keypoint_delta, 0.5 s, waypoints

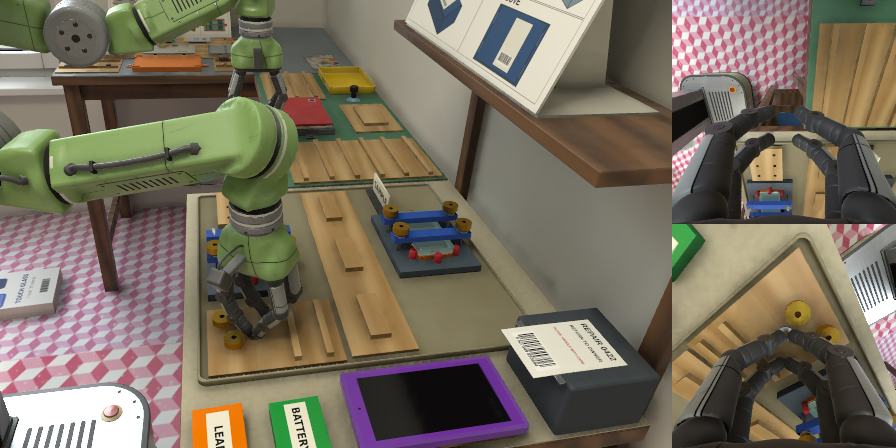R -71 485 558, 2 100 5, -92 -1 38, 2, tips 18 -5 147, 18 12 148, -18 6 147, -18 -7 147. L -130 391 1037, 0 100 0, 99 0 17, 21, tips 19 19 147, 18 -18 146, -18 -18 146, -18 18 146. Base. Camera 512, 3 52 85, 100 -5 0

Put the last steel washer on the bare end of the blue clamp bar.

R478467550496500503504500499t500507497i500488495m500489495r500511495 L501500499t500500500i500500500m500500500r500500500 B500500500
